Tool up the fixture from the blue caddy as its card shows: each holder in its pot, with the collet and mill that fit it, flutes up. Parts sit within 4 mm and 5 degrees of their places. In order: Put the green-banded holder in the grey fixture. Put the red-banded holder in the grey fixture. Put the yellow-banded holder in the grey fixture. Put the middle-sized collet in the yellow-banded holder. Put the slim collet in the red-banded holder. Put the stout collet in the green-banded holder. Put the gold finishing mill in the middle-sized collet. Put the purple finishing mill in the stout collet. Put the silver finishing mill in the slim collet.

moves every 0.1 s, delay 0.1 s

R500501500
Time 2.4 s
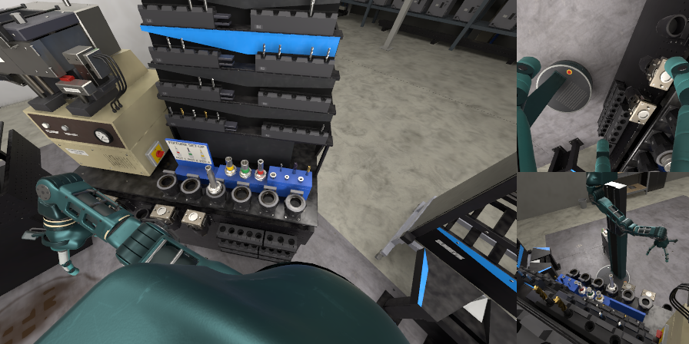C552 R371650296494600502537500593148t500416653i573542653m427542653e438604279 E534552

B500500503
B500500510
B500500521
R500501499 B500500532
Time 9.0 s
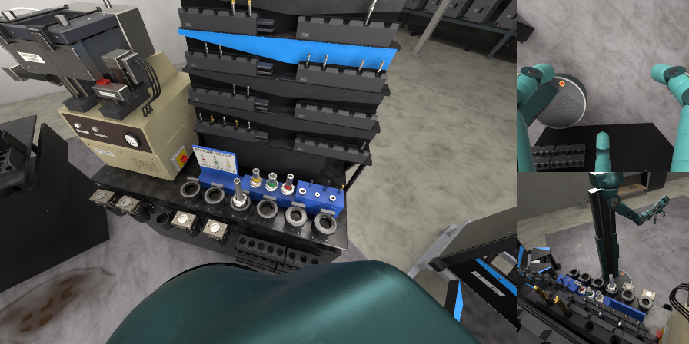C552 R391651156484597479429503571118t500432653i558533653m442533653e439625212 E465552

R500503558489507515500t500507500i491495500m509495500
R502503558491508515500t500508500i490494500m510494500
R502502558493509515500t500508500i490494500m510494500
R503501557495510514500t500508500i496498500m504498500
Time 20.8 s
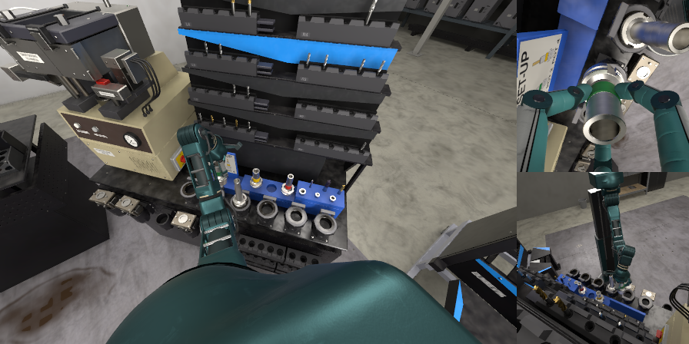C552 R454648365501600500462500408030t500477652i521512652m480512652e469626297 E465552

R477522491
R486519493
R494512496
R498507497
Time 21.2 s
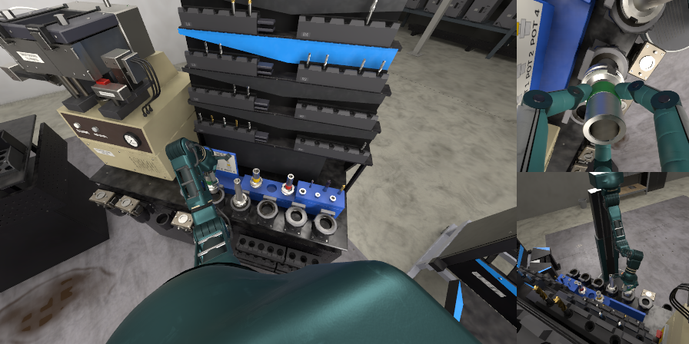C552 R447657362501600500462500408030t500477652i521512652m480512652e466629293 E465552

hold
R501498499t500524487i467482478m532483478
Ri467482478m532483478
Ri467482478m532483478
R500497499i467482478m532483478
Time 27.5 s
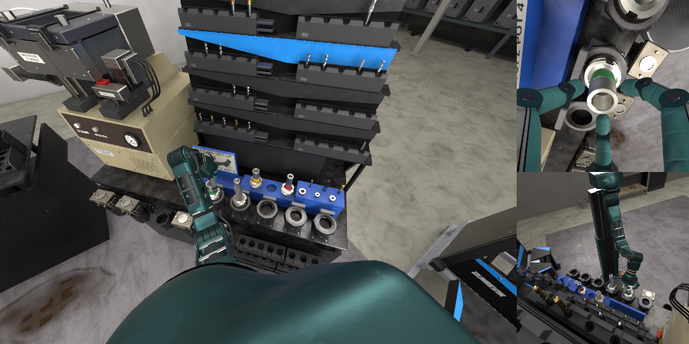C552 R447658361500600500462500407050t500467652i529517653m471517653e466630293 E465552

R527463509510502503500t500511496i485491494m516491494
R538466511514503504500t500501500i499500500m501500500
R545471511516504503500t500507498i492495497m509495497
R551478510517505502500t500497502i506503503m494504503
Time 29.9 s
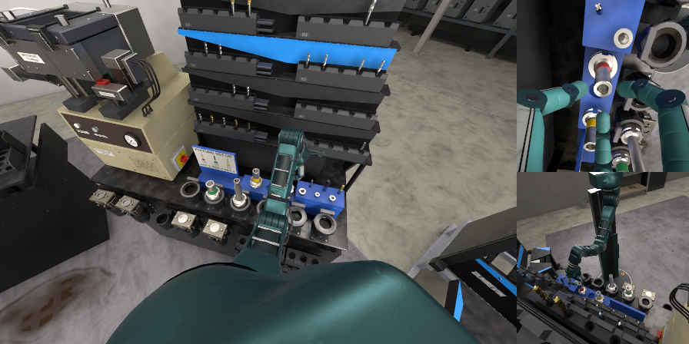C552 R533650368500600500441500419041t500471652i525514652m475514652e507627299 E465552

R500511501
R500522500
R500530499
R500535499
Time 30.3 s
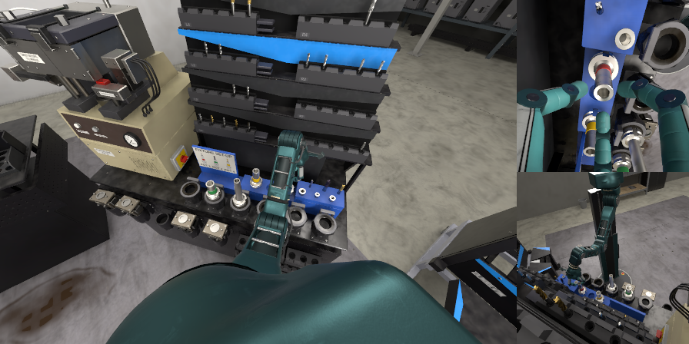C552 R533654368500600500441500419041t500471652i525514652m475514652e507629298 E465552

R500535499t500502500i499499500m501499500
R499531499t500504499i495497499m505497499
R500525500t500502500i499499500m502499500
R500518500t500504500i496498500m504498500
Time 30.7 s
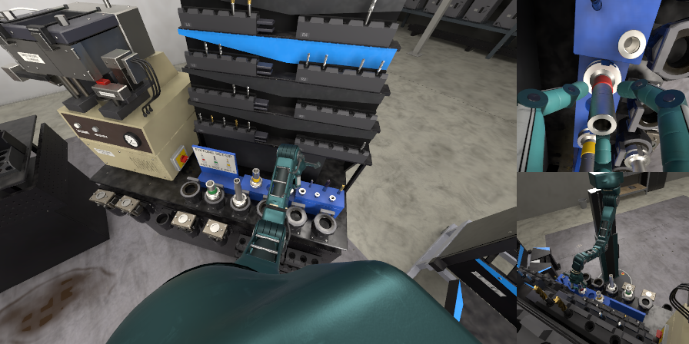C552 R533668368500600500441500419038t500473652i523514652m477514652e505632293 E465552

R500511500t500504501i497498501m503498501
R500505500t500504500m504498500
Rt500505500i496498500m504497500
Rt500505500i495497500m505497500
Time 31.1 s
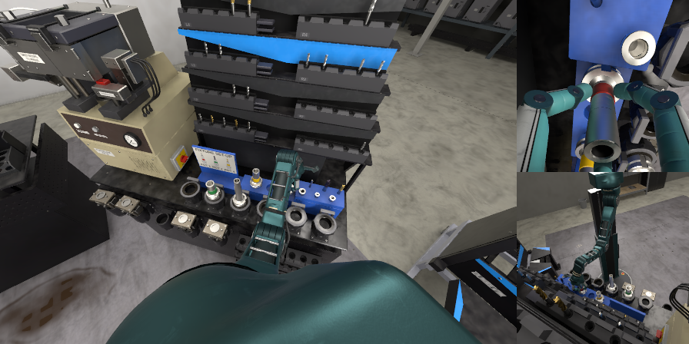C552 R533673368500600500441500419029t500477653i520511653m480511653e505633292 E465552

Rt500505500i495497500m505497500
Rt500501499i499499499m502499499
Rt500511495i487492493m514492492
Rt500521489i475486484m526485483
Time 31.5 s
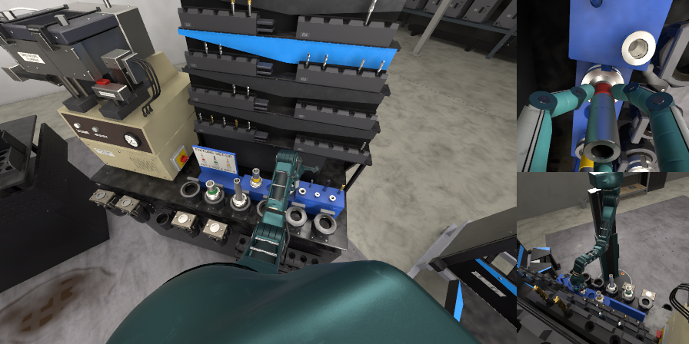C552 R533673368500600500441500419024t500479653i517510653m482510653e505633292 E465552

Rt500527484i469482476m532481475
R500500500t500526485m532482476
R500495500t500520489i476486484m525485483
R500488500t500518491i478487487m523487486
R500477501t500519490i477487485m524486484
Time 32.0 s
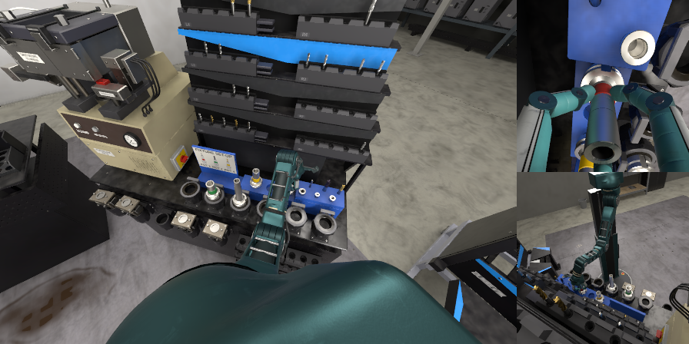C552 R533673367500600500441500419020t500481652i516509652m484509652e505633292 E465552

R498466500t500522488i474485482m527484481
R489455498t500524486i471483478m530483478
R478452496t500526485i470482477m531482477
R467452495
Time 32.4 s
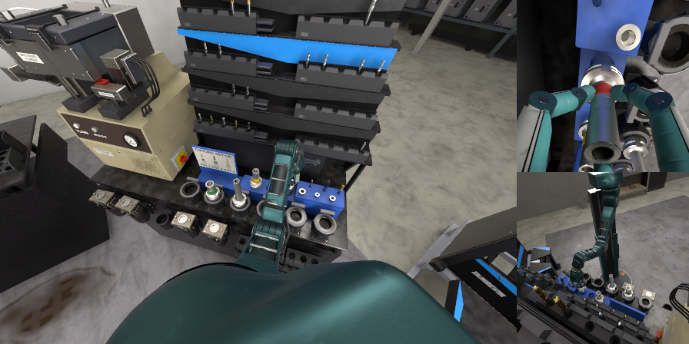C552 R529657367500600501441500419020t500481652i516509652m484509652e504631295 E465552

R459456494
R453460496
R450463497
R447468499
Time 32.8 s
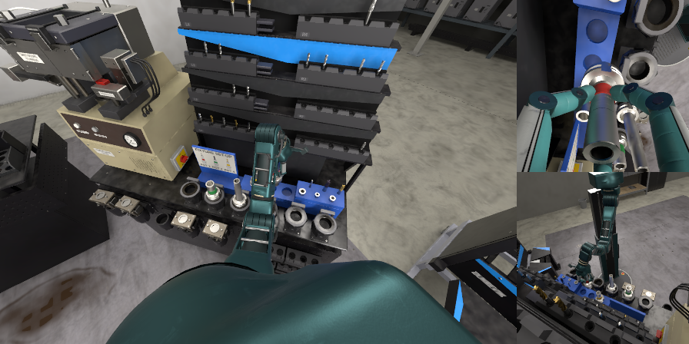C552 R513643365500600501441501419020t500481652i516509652m484509652e498628299 E465552

R445474502
R443482506
R442487509
R442492510
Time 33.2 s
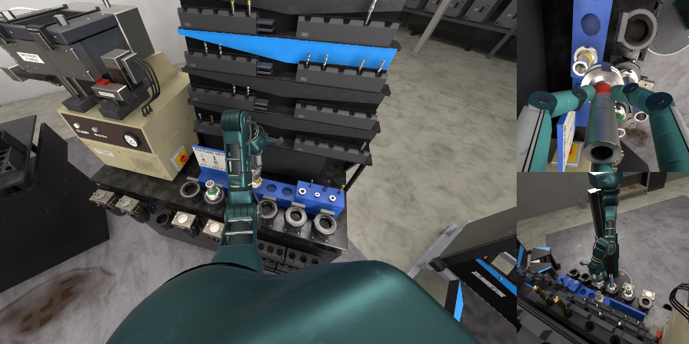C552 R488634368500600500441500419020t500481652i516509652m484509652e483622306 E465552

R441495510
R441497509
R442497508
R442499506
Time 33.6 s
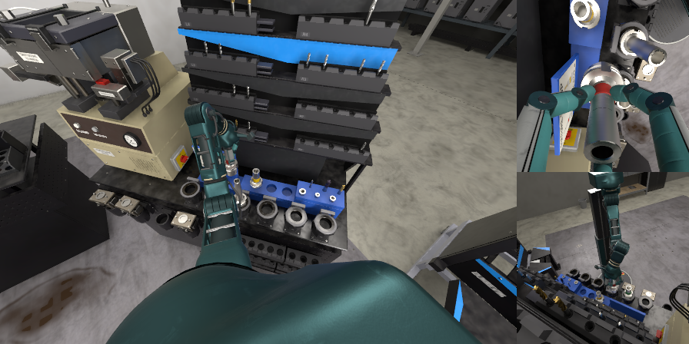C552 R467633372500600500441500419020t500481652i516509652m484509652e473617307 E465552

R442502504
R442507501
R443512499
R446518495
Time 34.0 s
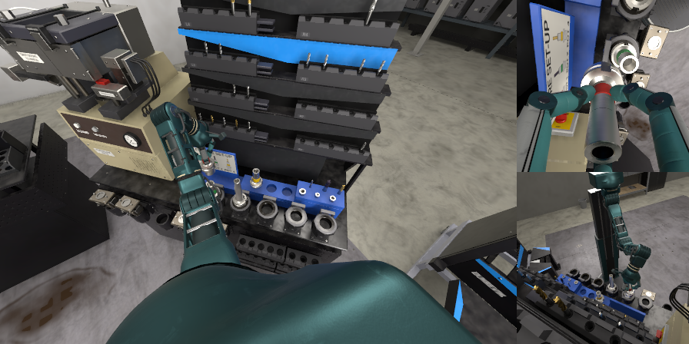C552 R442636374501600500441500419020t500481652i516509652m484509652e460611307 E465552

R450523493
R457527492
R465528492
R476525493
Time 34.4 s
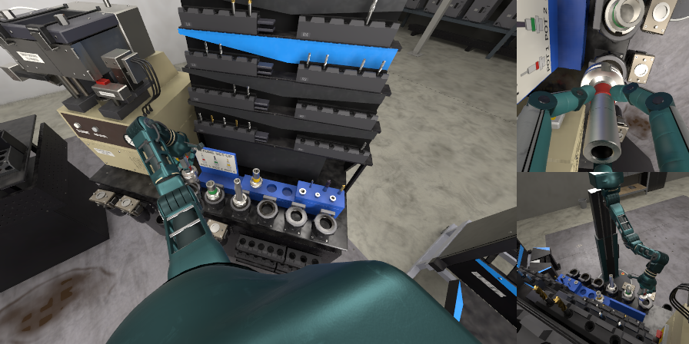C552 R422647372501600500441500419020t500481652i516509652m484509652e449606305 E465552

R486521495500500501500
R494514497
R498508499
hold
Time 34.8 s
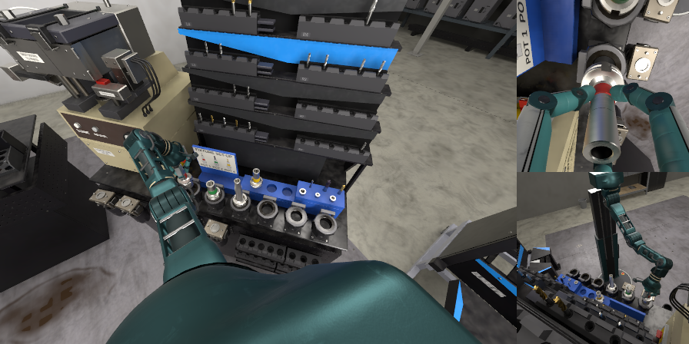C552 R416657370500600500441500419020t500481652i516509652m484509652e446605303 E465552

R501498499
hold
hold
hold
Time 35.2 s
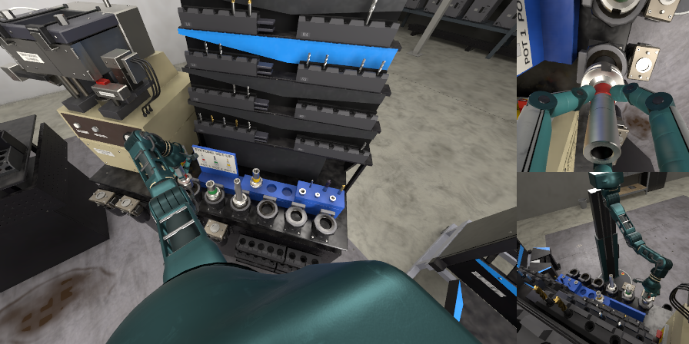C552 R416657370500600500441500419020t500481652i516509652m484509652e446605303 E465552

hold
R502496498
hold
hold
hold
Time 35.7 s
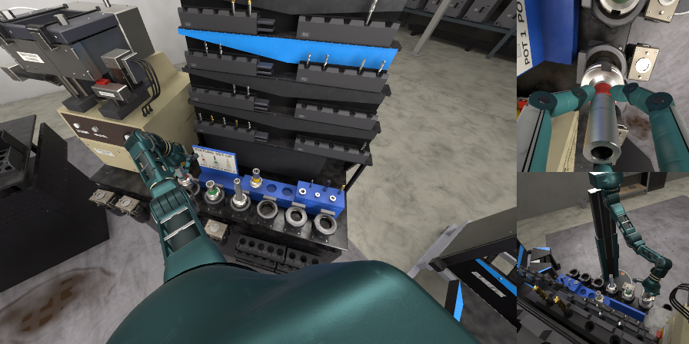C552 R417657370500600500441500419020t500481652i516509652m484509652e446605303 E465552

R501500498
R501503498
R501507498
R500508498i470482477m530481477
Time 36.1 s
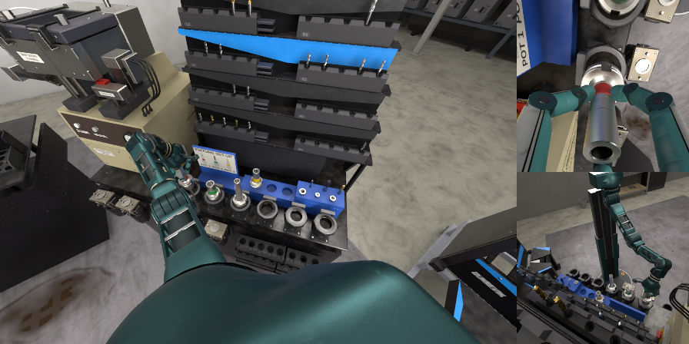C552 R417659370500600500441500419020t500481652i516509652m484509652e446606303 E465552

R500507498i470482477m530481477
R500505499i470482477m530481477
R500504500i470482477m530481477
R501503499i470482477m530481477
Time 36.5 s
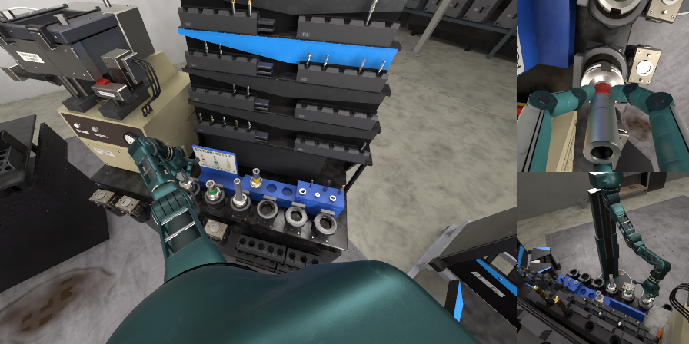C552 R417663369500600500441500419020t500481652i516509652m484509652e446606302 E465552

R501502499i470482477m530481477
R501501499i470482477m530481477
Ri470482477m530481477
Ri470482477m530481477
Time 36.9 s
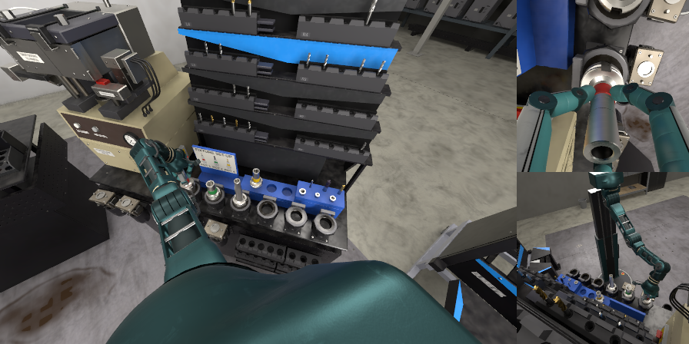C552 R417665369500600500441500419020t500481652i516509652m484509652e446607302 E465552

Ri470482477m530481477
Ri470482477m530481477
R500498499i470482477m530481477
R500502499i470482477m530481477
R500505499i470482477m530481477
R501508499i470482477m530481477
R501509499i470482477m530481477
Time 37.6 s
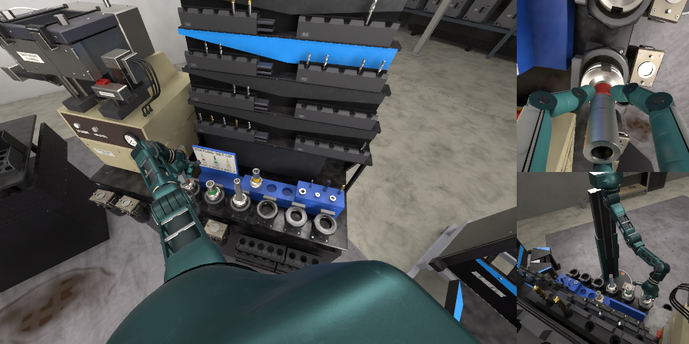C552 R417667369500600500441500419020t500481652i516509652m484509652e446606302 E465552

R501507499i470482477m530481477
R500506500t500520489i477486484m524485484
R500503500t500507497i491495496m509494496
Rt500499500i501500500m499500500
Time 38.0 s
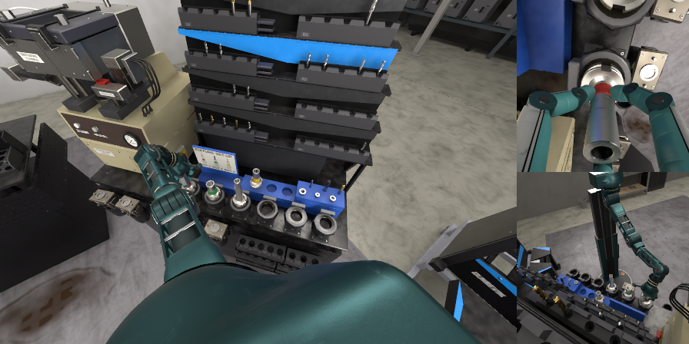C552 R417671369500600500441500419020t500481652i516509652m484509652e446606302 E465552

R501500499t500499500
Rt500499500i501501500m499501500
Rt500498499i501501499m499501499
Rt500495499i505503499m495503499
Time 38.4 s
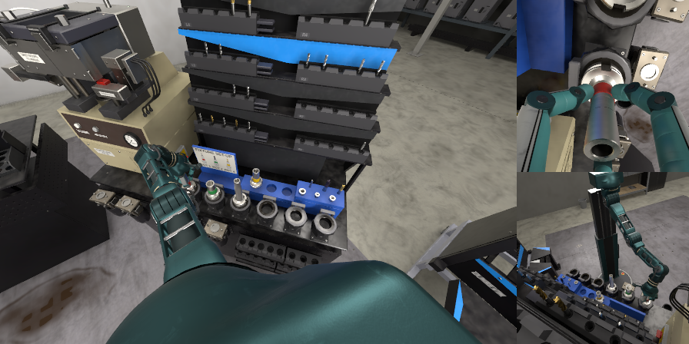C552 R416670370500600500441500419025t500479653i518510653m482511653e446606303 E465552

Rt500493500i507504500m493504499
Rt500495501i506503501m495503500
hold
hold
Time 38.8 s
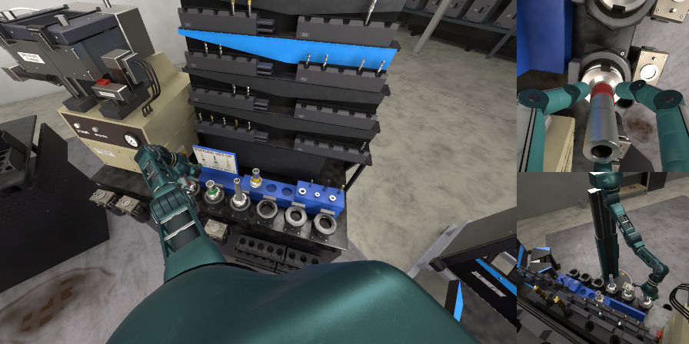C552 R417671370500600500441500419038t500473652i523513652m476514652e446606303 E465552

hold
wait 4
R499502501
hold
hold
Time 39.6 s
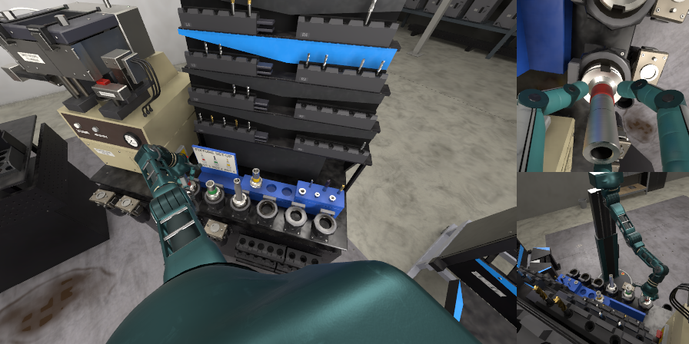C552 R416671370500600500441500419039t500472653i524514653m476514652e445605303 E465552

hold
R500495500
R500488500
R500477500
